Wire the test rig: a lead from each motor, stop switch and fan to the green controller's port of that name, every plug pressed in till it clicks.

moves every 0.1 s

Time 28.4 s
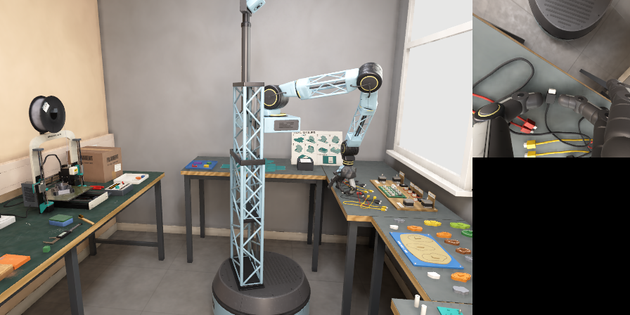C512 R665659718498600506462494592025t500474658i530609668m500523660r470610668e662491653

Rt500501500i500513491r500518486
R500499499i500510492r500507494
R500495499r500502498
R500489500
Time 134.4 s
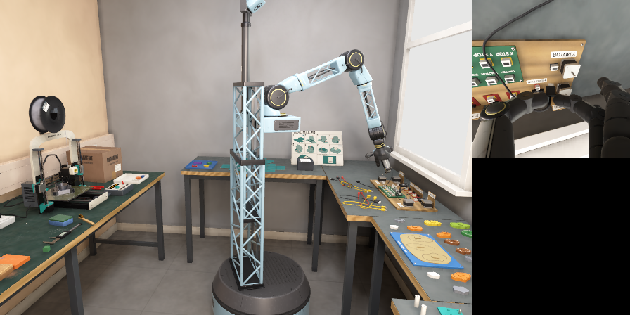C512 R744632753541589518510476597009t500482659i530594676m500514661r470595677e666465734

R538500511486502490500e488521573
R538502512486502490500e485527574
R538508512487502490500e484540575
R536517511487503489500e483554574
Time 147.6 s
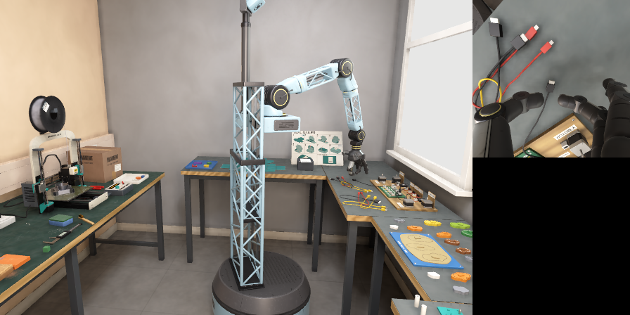C512 R704648786504600503576494565023t500475657i530605671m500522660r470606670e660474761

R500490500i500516490r500516489
Ri500513490r500514489
R500500500i500510492r500511491
Ri500507494
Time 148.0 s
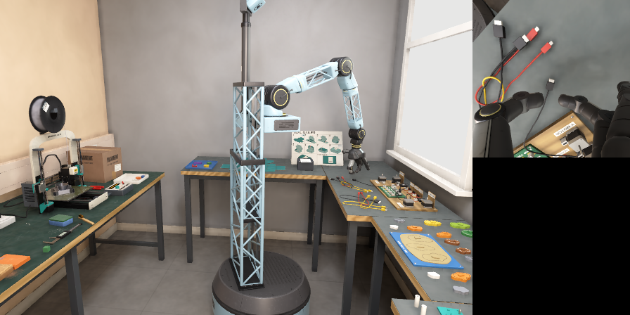C512 R704647786504600503576495565024t500475657i530622659m500522660r470622659e660471761

R501499499499500502500t500503500i500505496m500498500r500503497
R502498498497502507500t500501500i500502499r500501499
R503497496497504514500i500501499m500500501r500501499
R505496493499508521500m500500501e519521473
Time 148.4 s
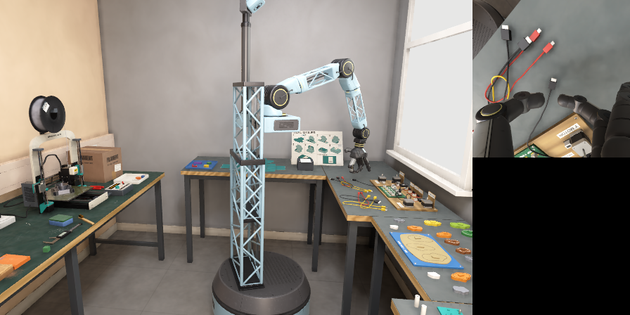C512 R704646785490599500578508562021t500477657i530623659m500521660r470624657e661474759

R506495489505510523500t500502499i500499501m500495498r500498502e524525460
R505497489515511518500t500501501i500503497m500498500r500501500e525521446
R503499489523512511500t500502500i500503497m500496499r500499501e522513435
R502502490527511505500t500500501i500503497m500501501r500501499e519513431
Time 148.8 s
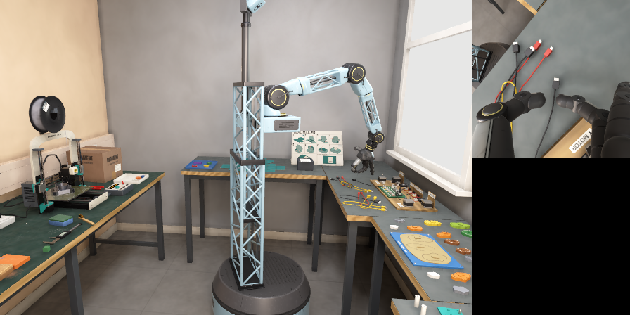C512 R706645781470592525584514552017t500478658i530621660m500518660r470624658e671482739

R501505492528511501500t500501500i500504496e516516428
R501507494528511499500r500501499e513523425
R500507494528510498500e509529424
R500510495525509497500e506536432
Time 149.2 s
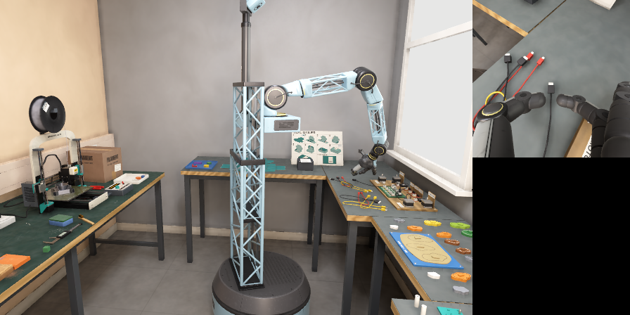C512 R706647780476575562591494541018t500478658i530621660m500519660r470625657e676490711

R501514497517506497500e503537447
R500514499509503499500
R499508500504502500500
hold
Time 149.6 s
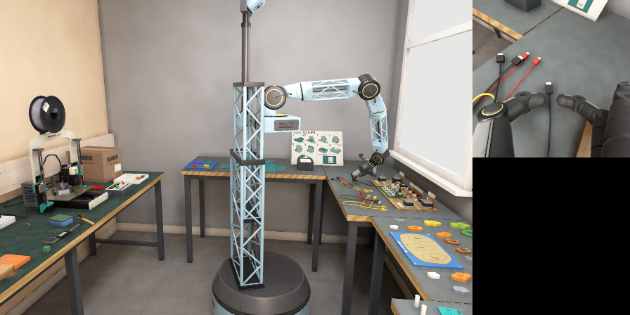C512 R706651780480567571592488536017t500478658i530621660m500519660r470625657e677501696

hold
hold
R498508506500499500500
R495516512
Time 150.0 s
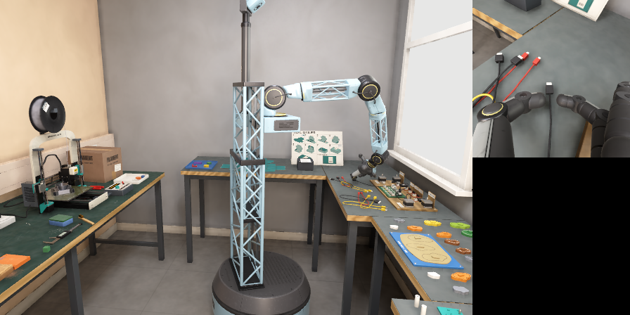C512 R705653781480567571592488537017t500478658i530621660m500519660r470625657e678503696

R495518512
R498515507
R500508503
R499503501
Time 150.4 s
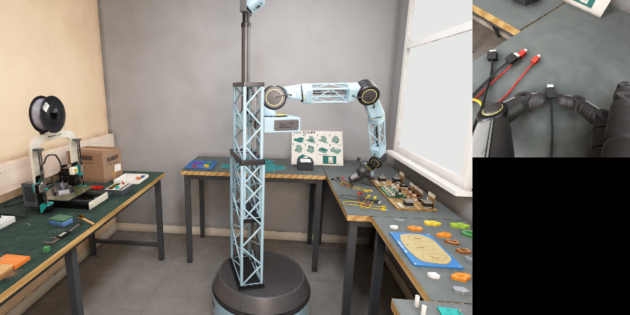C512 R705658784480567571592488537017t500479657i530621660m500519660r470625656e678509698

hold
Rt500499501
Rt500501501i500503497m500498500
Rt500504501m500495500
Rm500495500
Rt500504500i500504496m500495500
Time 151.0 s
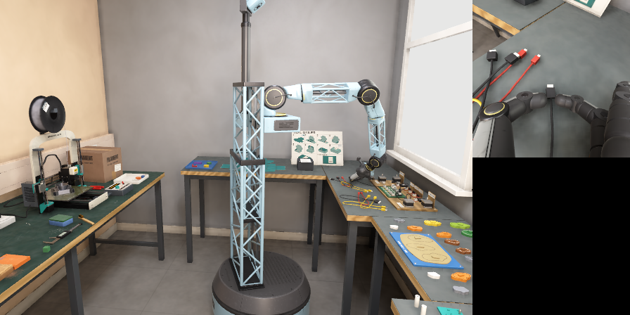C512 R704658784480567571592488537011t500482658i530620661m500516660r470625656e678509698

Rt500504500m500495500
Rt500502498i500504497m500494496r500498502
Rt500509494i500501499m500483489r500494505
Rt500515490i500497503m500474481r500493506
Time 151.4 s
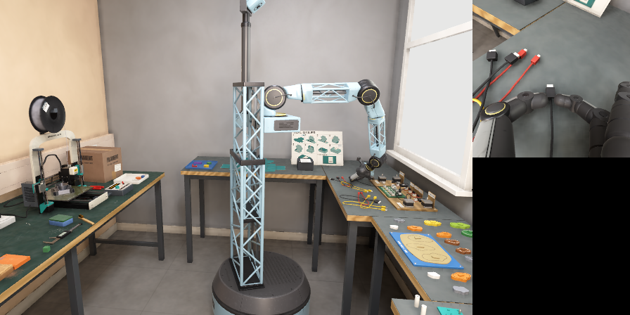C512 R705658784480567571592488537009t500482658i530622660m500515661r470624657e678509698

Rt500517489i500492506m500472480r500493506
Rt500518489i500492506m500471480r500492506
Ri500492506r500492506
R499498500t500519488i500492505
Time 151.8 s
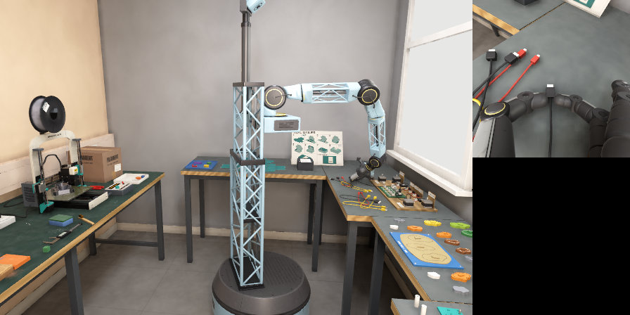C512 R705658784481567571592487537009t500482658i530613666m500514661r470621660e678508698

R499494500i500492505r500492506
R499488500i500492505r500492506
R499484500t500517488i500492505m500473481r500492505
R500488500t500514491i500492505m500477486r500492505
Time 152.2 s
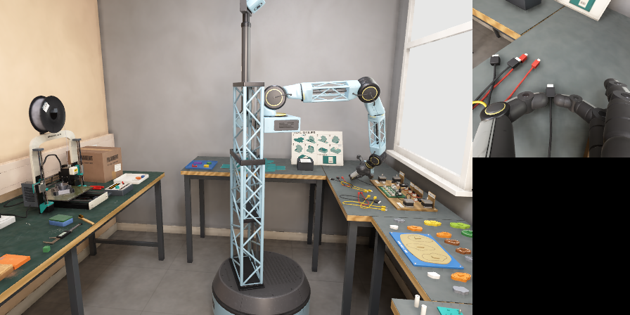C512 R704654784480567571592488537009t500482658i530603673m500514661r470612666e678504698

Rt500511493i500493504m500482489r500492505
Rt500509495i500497501m500485492r500492505
Ri500501499r500492505
R500498499i500501499r500492504
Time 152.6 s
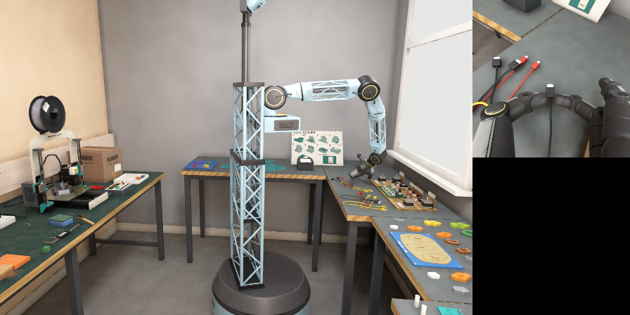C512 R704652784480567571592488537009t500482659i530597676m500514661r470602672e678503698

R502487496500499499500t500509494i500499500r500492504
R504474492499499499500
R506463489497499498500t500510494i500498501m500484491
R506460488496498497500t500509494i500498501m500485491e492454507
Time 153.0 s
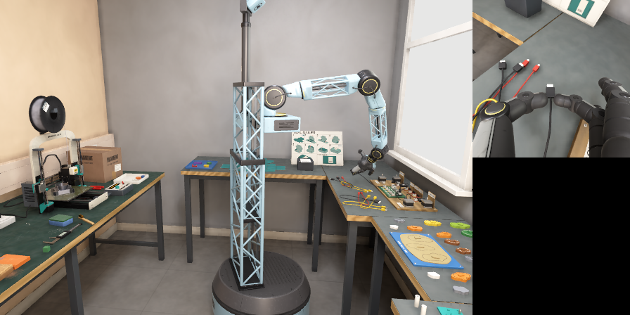C512 R706643781481569570592487538009t500482658i530596676m500514661r470595676e676493697

R507458488495497496500t500510494m500484490
R507458488494496495500t500512492i500499500m500481488
R506458487494496494500t500514491m500478486
R506459486494496494500t500516490m500476484
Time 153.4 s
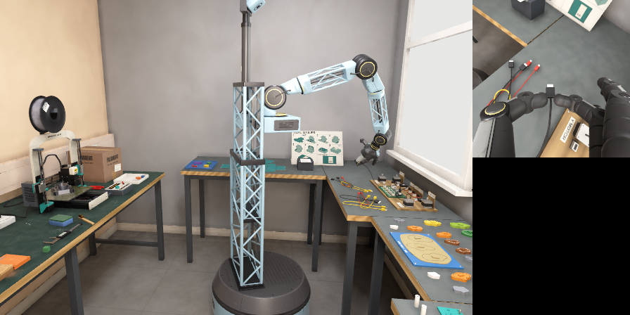C512 R709625775484576563589483543009t500482658i530594676m500514661r470595676e671472700

R505459484494495494500t500515490
R504459484494495493500
R503460482494496493500t500517489m500473482
R503461481494496493500t500519487m500471479
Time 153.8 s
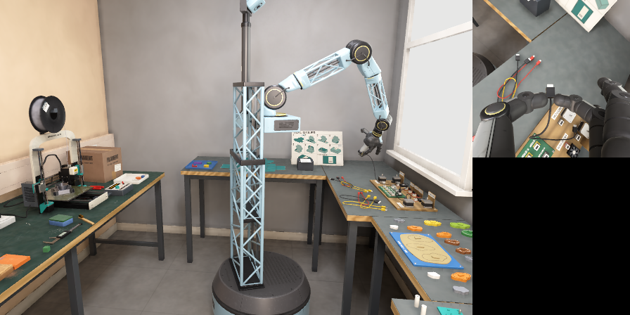C512 R711608768488582555584478550009t500482659i530595676m500514661r470595676e662453702

R502462480494495492500t500517489i500499500m500473482
R501462479495495492500t500519487m500471479e474461503
R500462477496495491500t500518488m500473481r500499500e473463500
R498463477496496491500t500515490i500499501m500477485r500498501e471465496
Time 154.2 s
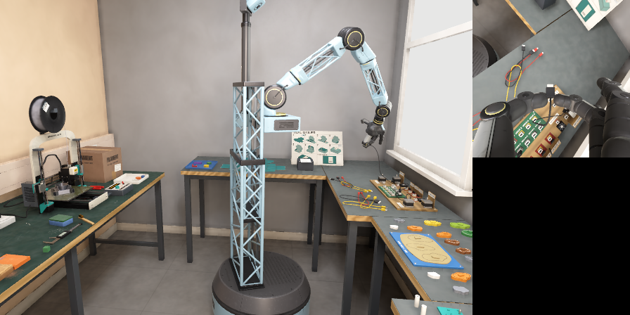C512 R712591759496587549576471558009t500482659i530593676m500514661r470594676e651436702

R494463478496496492500t500514491m500478486
R489463480497496492500t500511493i500497501m500483490r500497501
R483464483498496491500t500510494i500499500m500484491r500499500
R477467487498496491500i500501500r500501500
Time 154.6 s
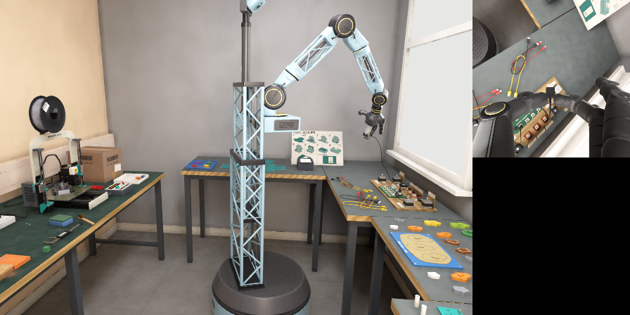C512 R708576750506589545569464563009t500482659i530591677m500514661r470591677e636422698

R471470491498496492500i500502499
R466474496499497493500t500509494i500502499m500485491
R462478500499497493500t500510493m500484490r500501499
R461481501499497494500t500510494m500485491
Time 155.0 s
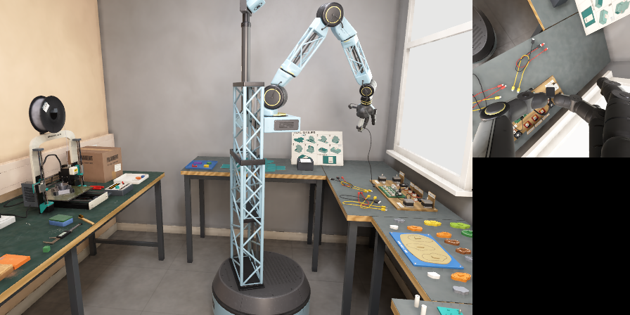C512 R694564747514589544561457567009t500482658i530594676m500514661r470594677e619409694

R465484503500498495500t500509494
R472487503500499497500t500510494m500484491
R484493501500499499500
hold
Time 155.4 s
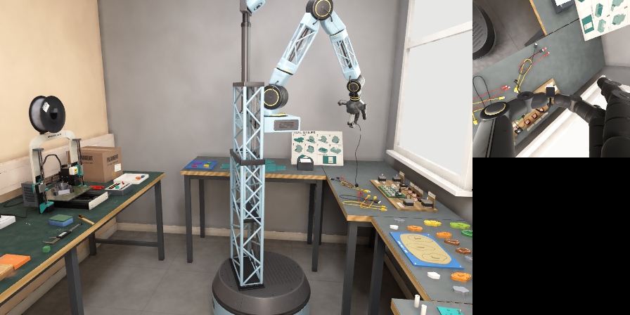C512 R682558748519588543557454568009t500482659i530594676m500514661r470594676e606403693

Rt500509494m500485491
hold
hold
hold
